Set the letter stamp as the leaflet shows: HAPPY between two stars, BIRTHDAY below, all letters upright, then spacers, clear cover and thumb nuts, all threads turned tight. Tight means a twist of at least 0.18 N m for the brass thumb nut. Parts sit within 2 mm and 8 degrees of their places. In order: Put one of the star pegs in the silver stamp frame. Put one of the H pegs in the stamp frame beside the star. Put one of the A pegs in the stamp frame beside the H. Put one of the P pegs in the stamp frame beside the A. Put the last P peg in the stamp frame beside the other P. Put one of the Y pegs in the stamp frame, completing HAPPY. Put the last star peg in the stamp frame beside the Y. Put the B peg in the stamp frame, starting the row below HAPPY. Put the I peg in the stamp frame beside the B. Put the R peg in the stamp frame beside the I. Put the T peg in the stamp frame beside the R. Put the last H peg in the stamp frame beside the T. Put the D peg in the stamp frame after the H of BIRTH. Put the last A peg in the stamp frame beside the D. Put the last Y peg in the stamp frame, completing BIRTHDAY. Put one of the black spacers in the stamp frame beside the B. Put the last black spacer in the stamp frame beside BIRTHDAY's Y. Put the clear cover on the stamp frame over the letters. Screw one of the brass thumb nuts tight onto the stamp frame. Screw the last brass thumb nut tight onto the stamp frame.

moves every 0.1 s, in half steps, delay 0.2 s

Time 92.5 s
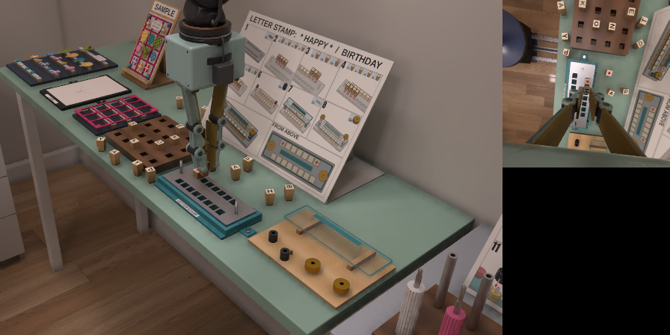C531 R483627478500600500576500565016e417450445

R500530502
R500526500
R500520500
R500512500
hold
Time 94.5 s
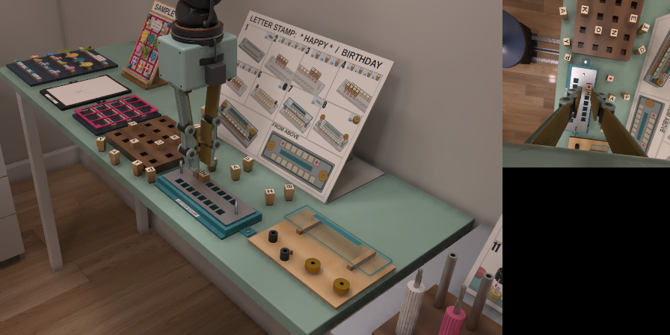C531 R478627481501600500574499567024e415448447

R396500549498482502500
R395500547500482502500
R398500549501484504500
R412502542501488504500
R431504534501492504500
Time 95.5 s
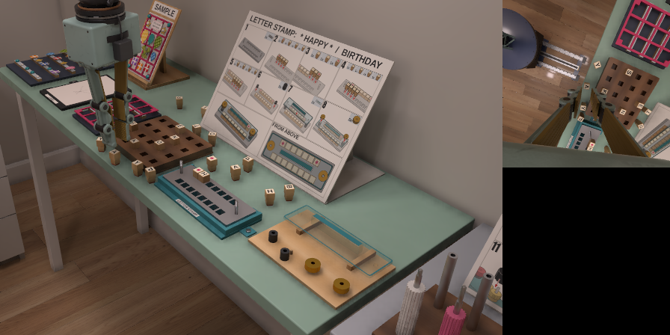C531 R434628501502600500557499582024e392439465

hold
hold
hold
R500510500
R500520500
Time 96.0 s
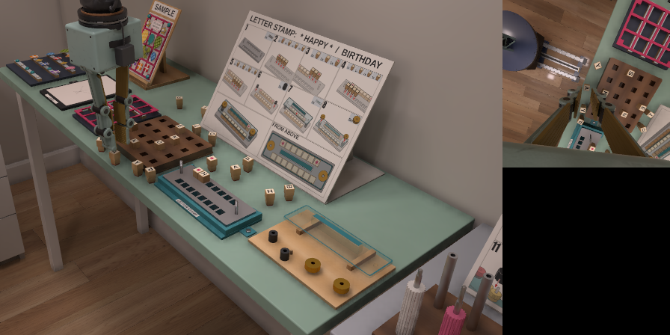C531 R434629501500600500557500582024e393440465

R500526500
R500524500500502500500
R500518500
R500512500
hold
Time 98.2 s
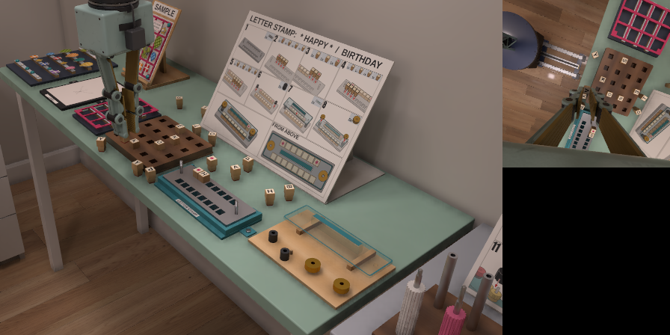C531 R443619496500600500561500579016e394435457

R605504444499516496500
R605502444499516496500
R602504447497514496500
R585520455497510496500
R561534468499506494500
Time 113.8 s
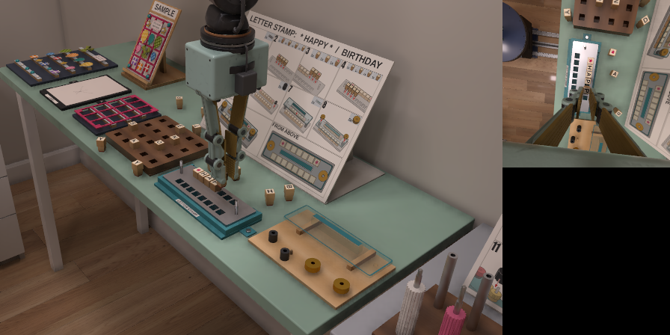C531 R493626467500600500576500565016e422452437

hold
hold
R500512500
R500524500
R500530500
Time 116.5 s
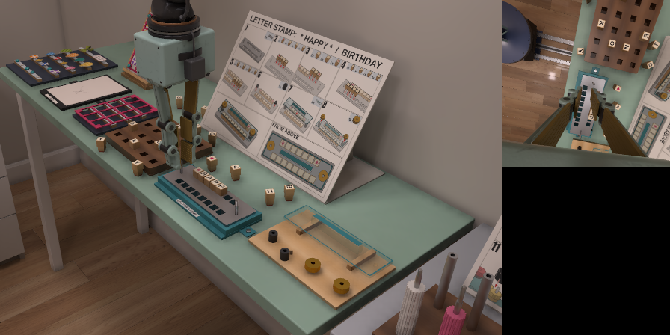C531 R468626480502600500568499573024e411444447

R430500536501492504500
R450506524
R474516515
R491520506
R498514500
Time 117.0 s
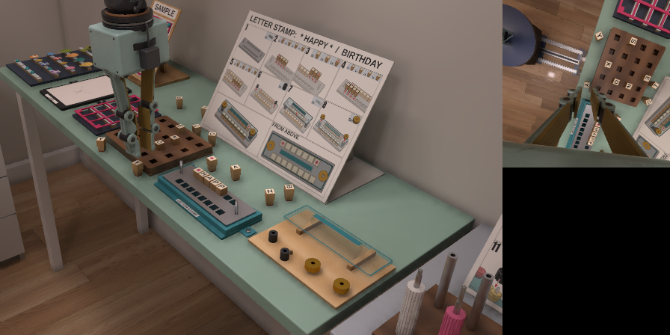C531 R448627490502600500562499578024e400439456

R500506500
R502502500
hold
hold
hold
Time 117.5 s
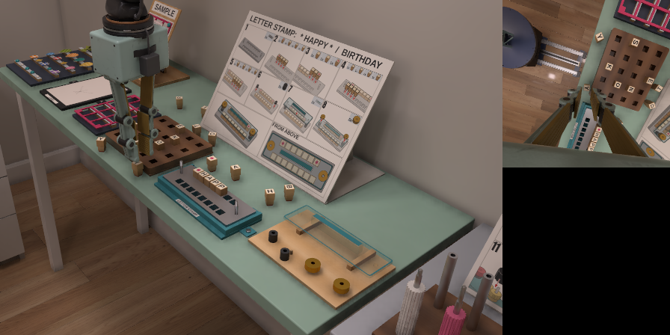C531 R448629490500600500562500578024e401441457

R500510500
R500520500
R500526500
R500524500
R500520500
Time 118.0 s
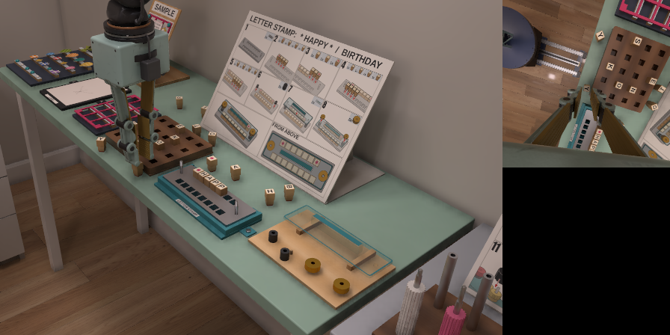C531 R448632490500600500562500578024e402443458

R500512500
R500504500
hold
hold
R500500500500500500489
hold
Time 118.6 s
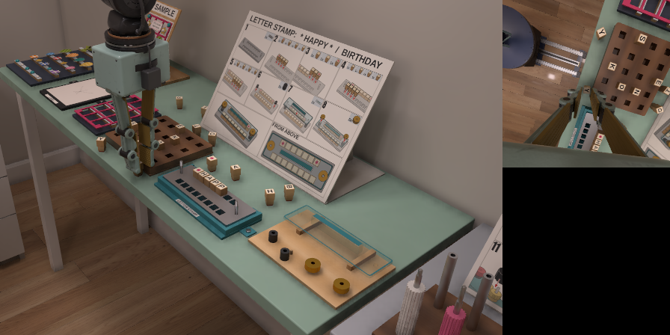C531 R448636490500600500562500578024e405446459

hold
hold
R500492500
R500478500
R505456497500500500495
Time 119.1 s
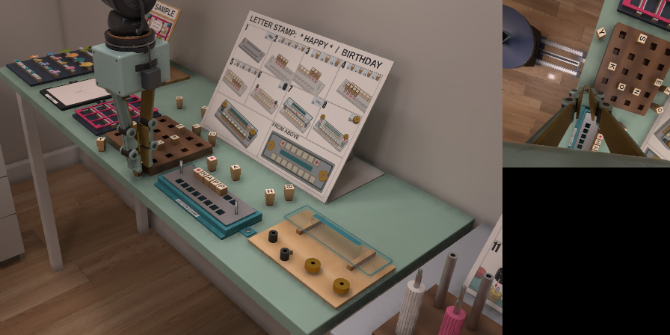C531 R448636490500600500562500578016e405446459

R516432491
R542434475498504500500
R577460454498510502500
R603488443500512502500
R610498437500514500500
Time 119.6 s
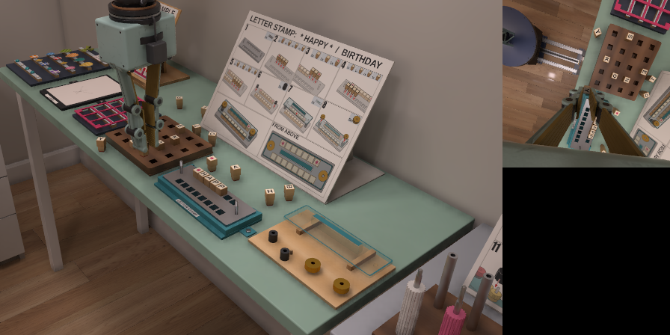C531 R454622487501600500564499577016e400438453

R610502437500514498500
R610504435499514496500
R602506441499512496500
R588508450497508495500
R562518463497506495500
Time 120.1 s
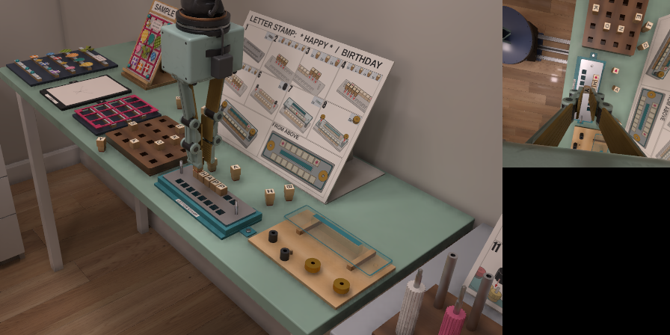C531 R484621470498600501573501568016e415445439

R531526480
R513528493
R502520500
R500510500
hold
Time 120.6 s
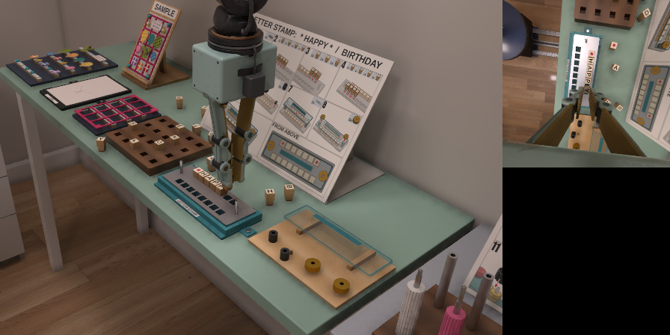C531 R496626464499600500576501565016e424453435

hold
R500514500
R500526500
R502530500
R502524500
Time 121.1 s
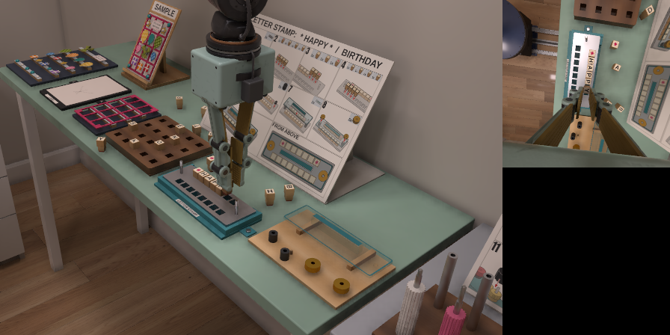C531 R496628464500600500576500566016e424454435

R500520500
R500514500
R498504500
hold
R500500500
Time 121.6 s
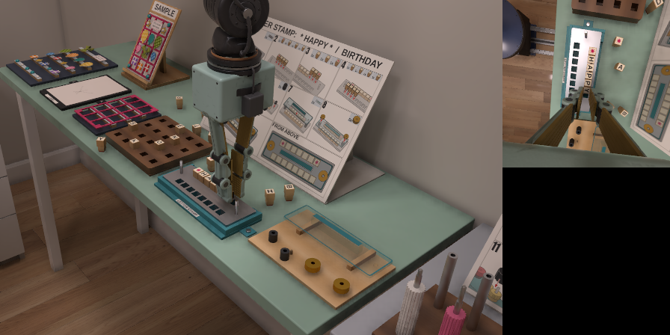C531 R496634464500600500576500566016e427458436

hold
R500502500500500500510
R500500500500500500508
hold
hold
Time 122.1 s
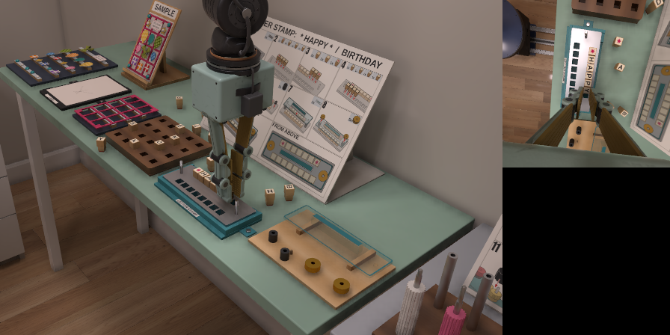C531 R496634464500600500576500566020e427458436

R500498500
R500486500
R499474506
R490466533500504500500
R482468563500506500500
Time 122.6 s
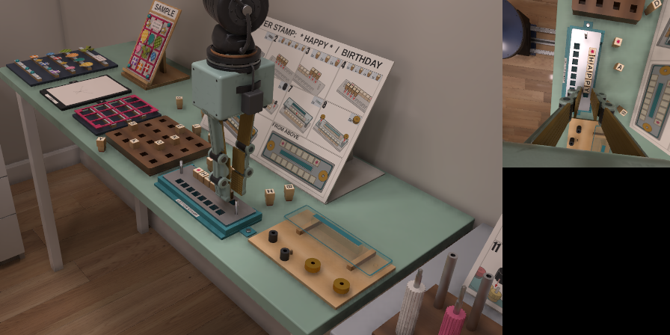C531 R496632464500600500576500566024e426457436

R474478593500510500500
R468494608500512500500
R468504606500512500500
R475502589500508500500
R485504558502504502500
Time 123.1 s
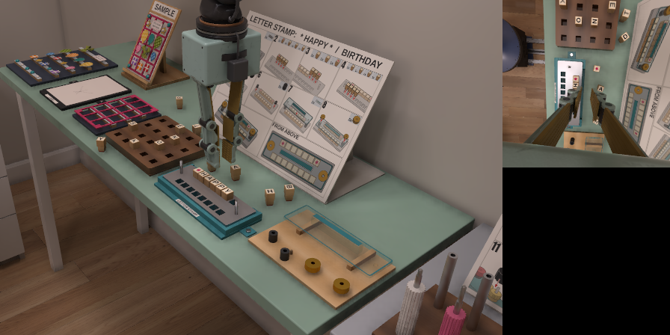C531 R490627483500600500580500560024e419454447

R490512533502502502500
R496514511
R498512502
hold
hold
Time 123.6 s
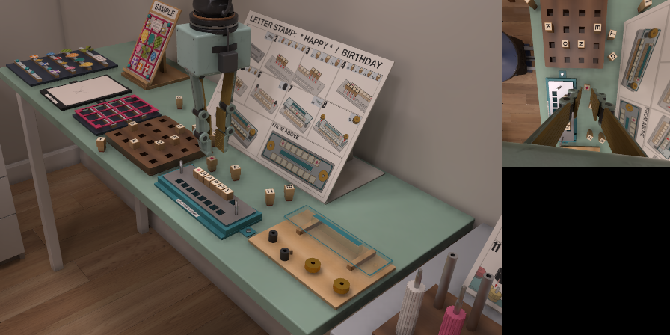C531 R485629497500600499583500556024e417458456

hold
hold
R500510502
R500518502
R500526502
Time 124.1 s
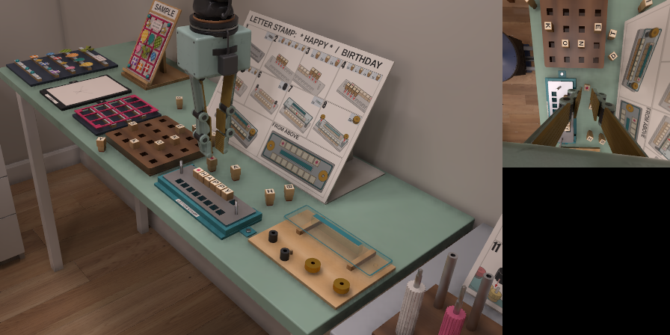C531 R485629497500600500583500556024e417458456

R500526500
R500520500
R500512500
R500504500
hold
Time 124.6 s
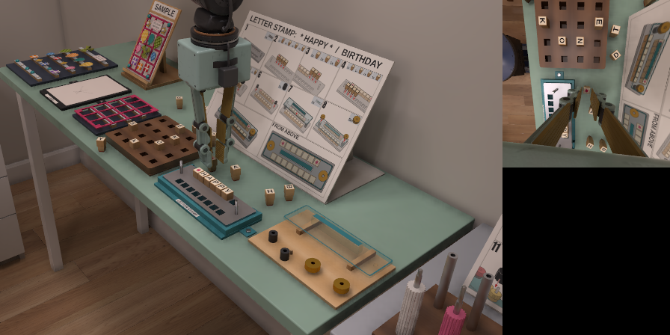C531 R486635497500600500583500556024e419462457

hold
hold
R500500500500500500489
hold
hold
hold
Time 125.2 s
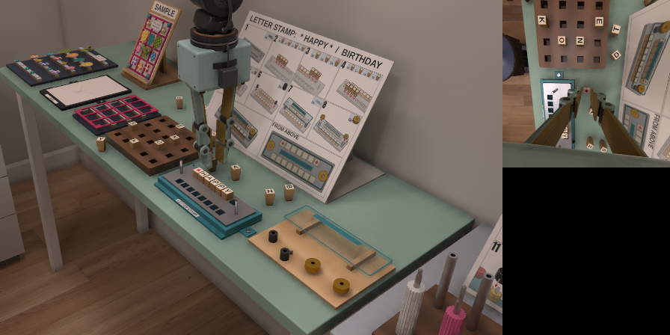C531 R486636497500600500583500556024e420462457

R500492500500500500495
R500480500
R501458494
R505436483500498500500
R515436454500496502500
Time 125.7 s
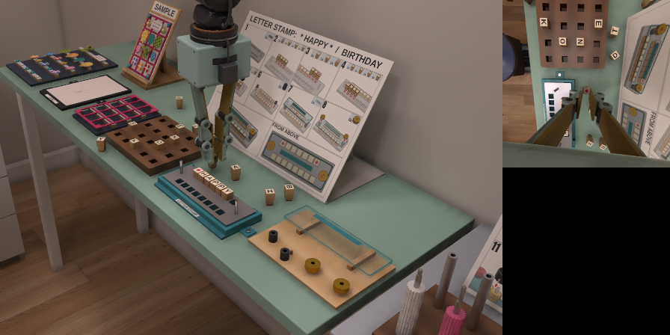C531 R486634497500600500583500556016e419461457

R529462419500492502500
R536490395500490502500
R538500384498490502500
R536502393498490500500
R531506410498492500500
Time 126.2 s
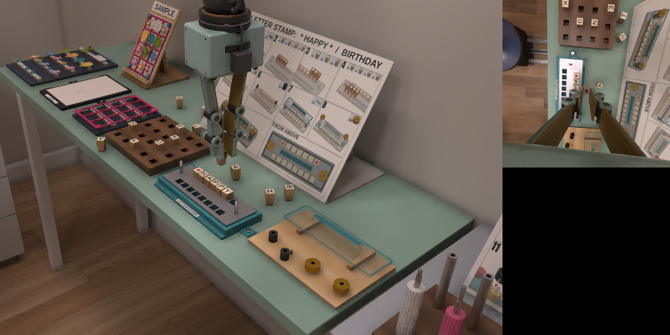C531 R492622478500600501579499561016e419452444

R520512437496496499500
R510522467496498499500
R502524491
R502518498
R500508500
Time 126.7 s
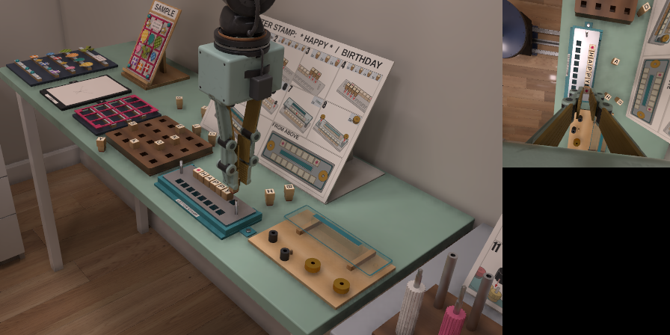C531 R499625460499600501576500566016e425453432

hold
hold
R500500500
hold
R500508500
R498518502
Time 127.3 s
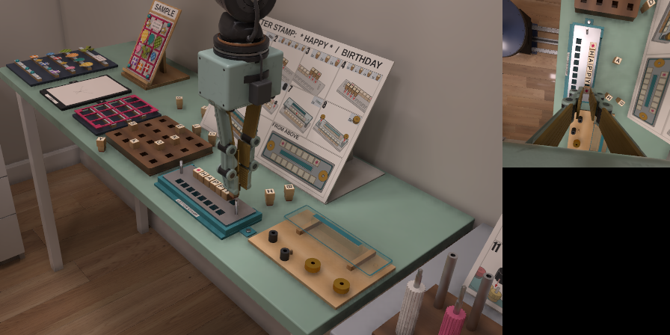C531 R499627460500600500575500566016e426454433

R498526502
R500528500
R500524500
R500518500
R500508500
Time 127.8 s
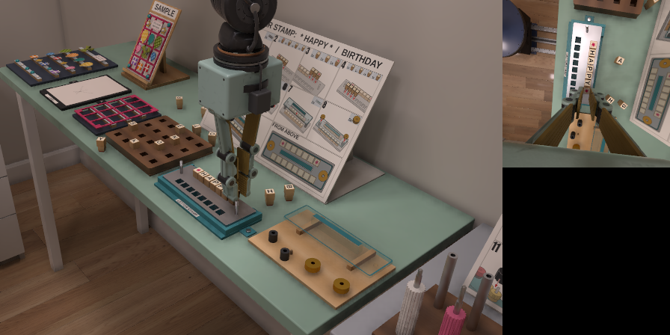C531 R499631460500600500576500566016e428457434

hold
hold
R500502500500500500510
R500502500500500500508
hold
hold
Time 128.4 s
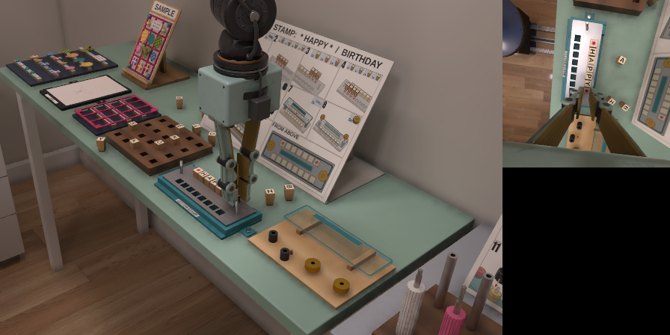C531 R499634460500600500576500566016e428459434

R500494500
R500484500
R502464502
R509444504500504500500
R532446516500518500500
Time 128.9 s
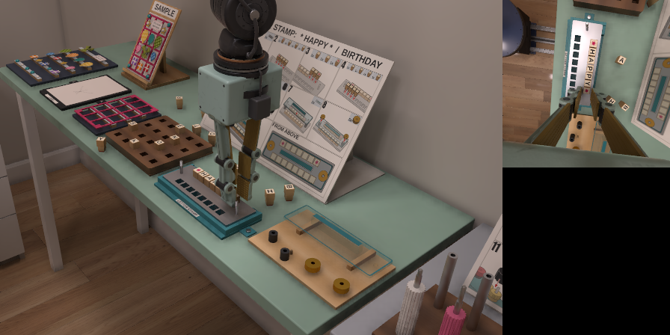C531 R499633460500600500576500566024e428458434

R565468530500538500500
R587490540498554502500
R592500543500558502500
R579510537500548498500
R558524527501530496500
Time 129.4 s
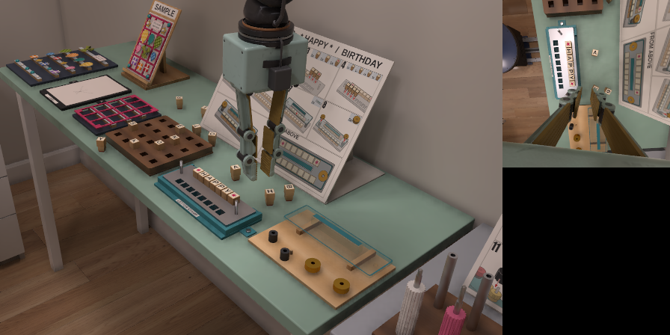C531 R511622466499600500590501544024e429459435

R534532518501514496500
R516530507
R503522504
R500514500
R500508502
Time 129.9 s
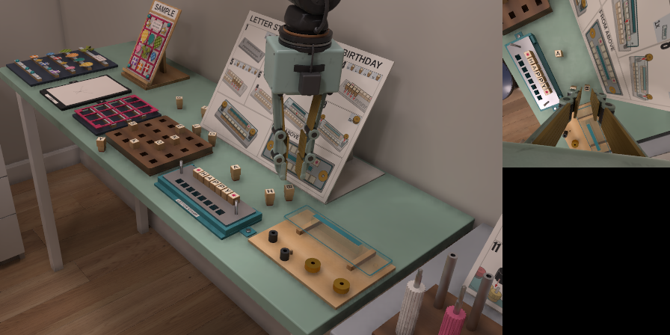C531 R524627473499600499598502519024e436474439

hold
hold
hold
hold
R500510500
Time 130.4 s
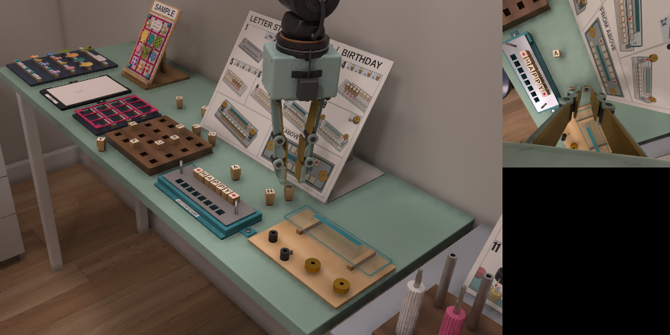C531 R524629473500600500598500520024e436474439

R500520500500502500500
R500526500
R500524500
R500518500
R500512500
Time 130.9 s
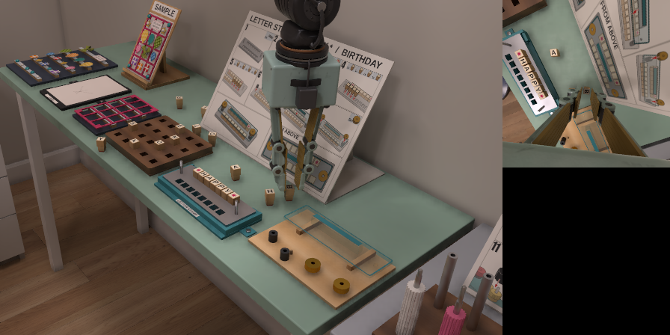C531 R524634473500600500598500519024e437476439

R500506500
hold
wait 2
R500500500500500500489
hold
hold
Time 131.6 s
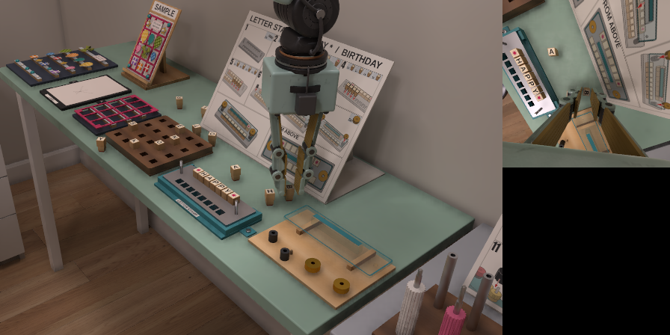C531 R524636473500600500598500519024e438478440

hold
R500500500500500500495
hold
R500492500
R500480500
R492456502500498500500
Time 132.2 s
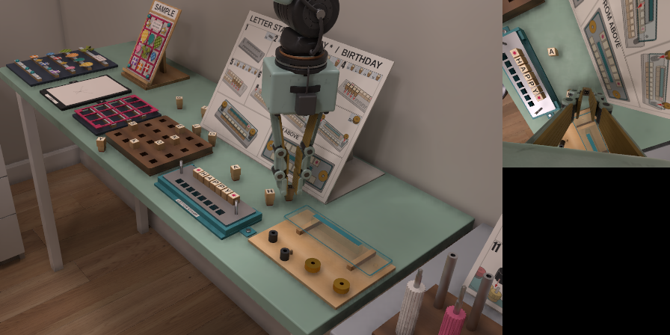C531 R524636473500600500598500519016e438478440

R480432502500494500500
R452430505500486502500
R412458509498476502500
R386486512498468502500
R378496512498462502500
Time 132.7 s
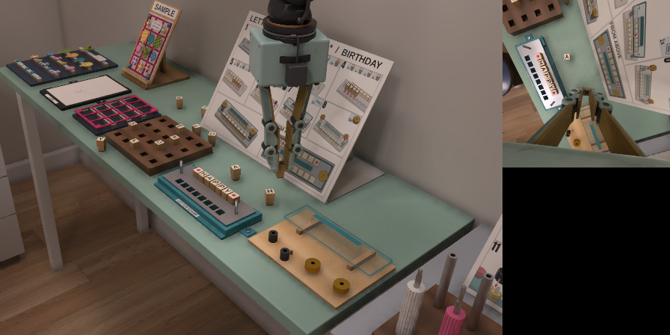C531 R517622474501600501596499527016e432466438

R378498512499462504500
R376500514499462506500
R386502512497468507500
R402508509497476507500
R430516508499484506500
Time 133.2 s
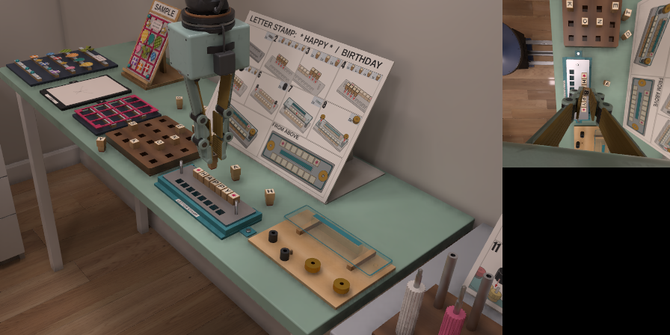C531 R483621477503600501581497558016e415447442

R464526503
R488528500
R500520500
R500508500
R500504500
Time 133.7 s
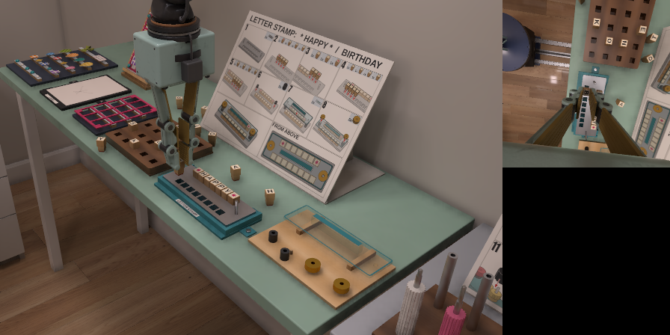C531 R470626478500600500576500565016e411444446

hold
hold
hold
R500512502
R498524502
R500530500
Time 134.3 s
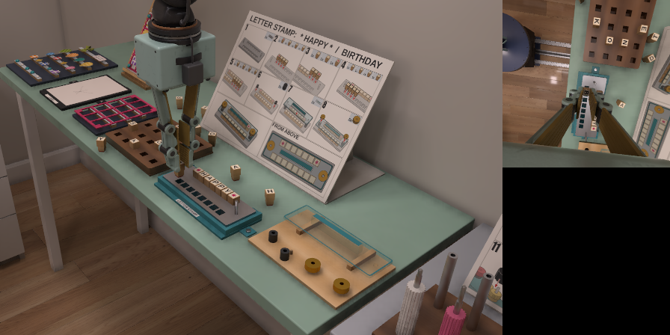C531 R470627478500600500576500565016e412445446

R500526500
R500520500
R500512500
hold
R500502500
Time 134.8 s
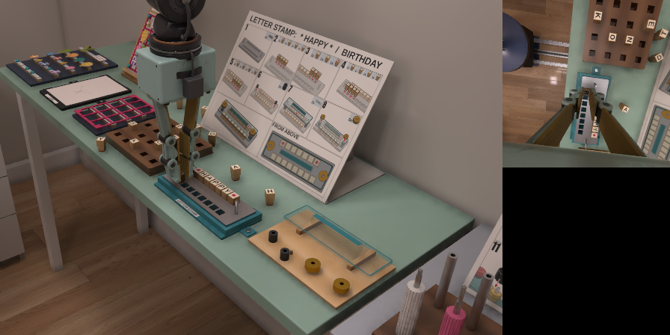C531 R470633478500600500576500565016e415449448

hold
hold
R500502500500500500510
R500502500500500500508
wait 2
R500492500
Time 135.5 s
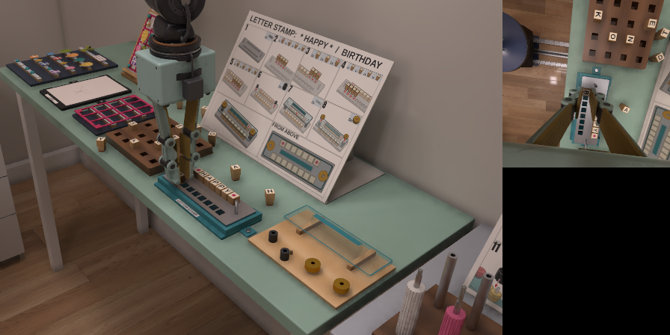C531 R470634478500600500576500565024e415450448

R500482500
R499462506
R500444518
R497446547500496500500
R496472584498492500500
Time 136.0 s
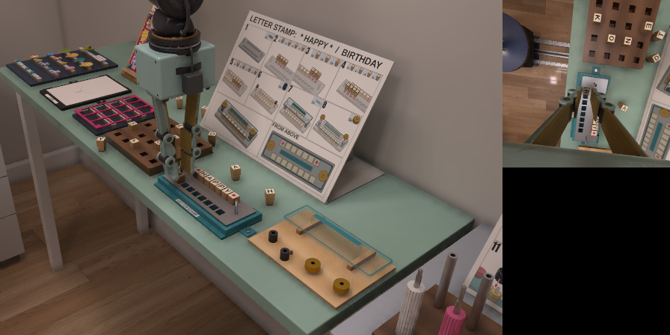C531 R470630478500600500576500565024e413447447

R495496609498488502500
R495504617498484502500
R494502615500484500500
R493502618502484500500
R494502615504484499500
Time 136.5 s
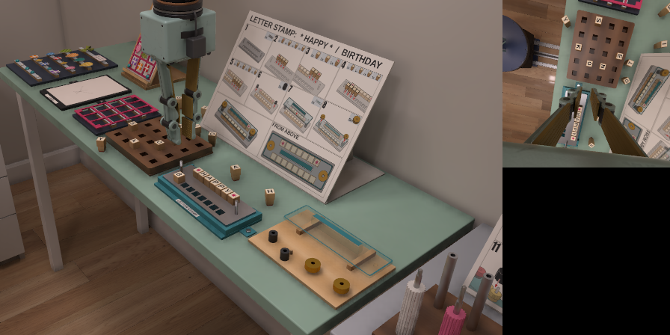C531 R469623501499600499570501572024e407448459

R494502615504484499500
R494502615504484499500
R498502615504484499500
R510502612504484499500
R528504611504486499500
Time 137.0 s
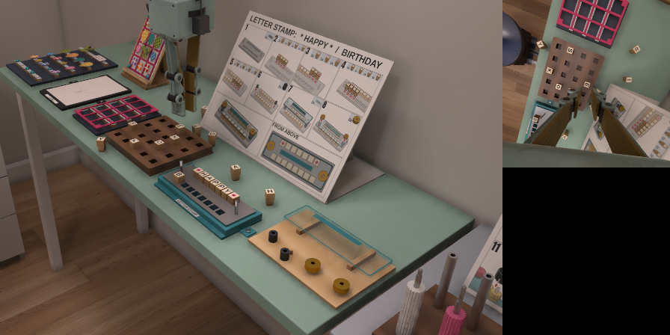C531 R466623533499600498558502581024e402458476

R539508594504490499500
R537516574505494497500
R527522546505496497500
R514526520
R505526503
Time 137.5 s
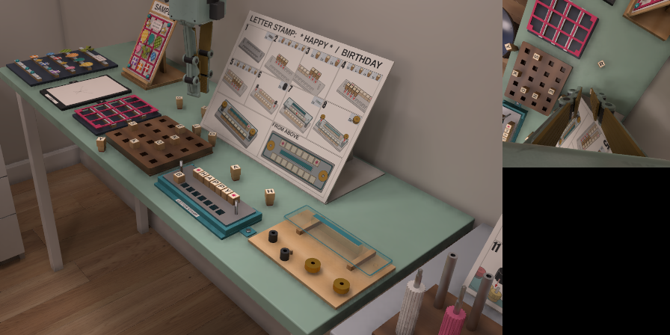C531 R473624560499600498548502587024e404476490

R502518500
hold
hold
R500500498
hold
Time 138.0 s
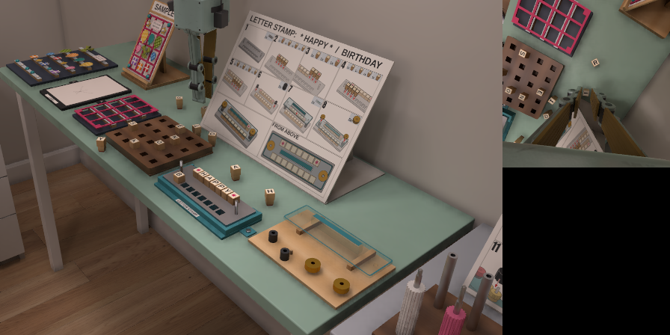C531 R474629563500600499548501588024e405481492

hold
R500510500
R500520500500502500500
R502526502
R502524502
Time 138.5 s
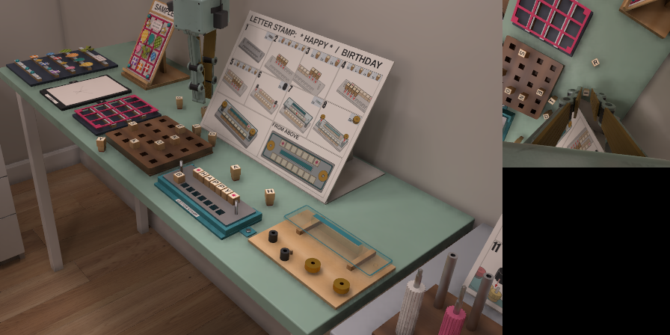C531 R474630562500600500548500588024e405481492

R500520500
R498514498
hold
R500502500
hold
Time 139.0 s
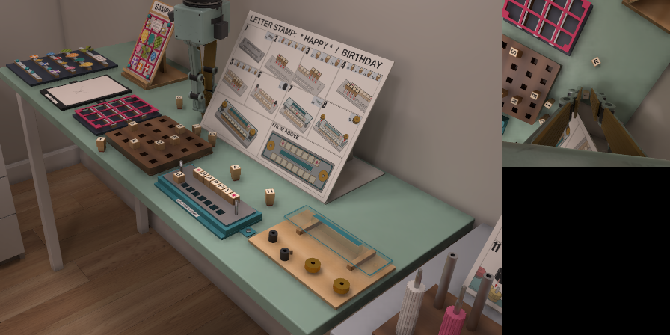C531 R474635563500600500548500588024e406484493

hold
R500498500500500500489
hold
R500500500
R500502500500500500495
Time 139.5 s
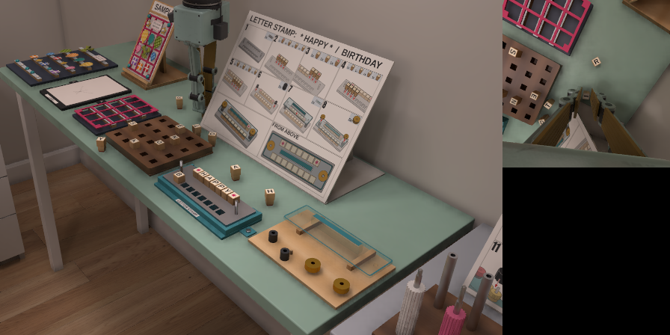C531 R474636563500600500548500588024e406484493

R500498500
R500490500
R500474500
R500448500
R501428494
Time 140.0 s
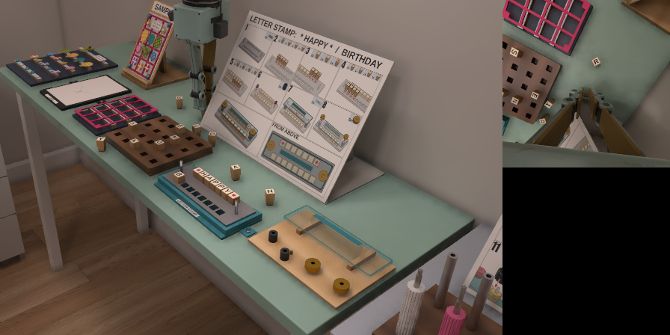C531 R474635563500600500548500588016e406484493

R499424465498502500500
R497436431498506502500
R495462405500510502500
R495486393498514502500
R494502387496514503500
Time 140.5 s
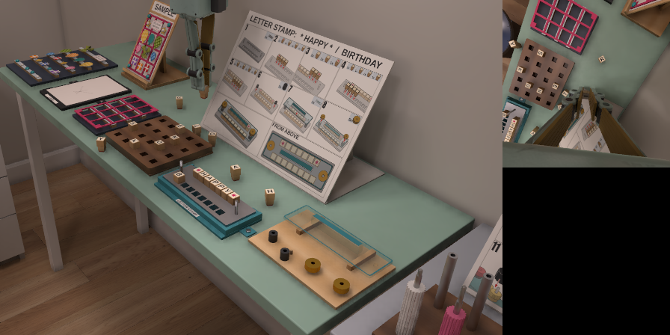C531 R474618555501600500550499586016e403469485

R494502387496514503500
R494498387496516503500
R494500387496516503500
R496500387496514503500
R496500387496514503500
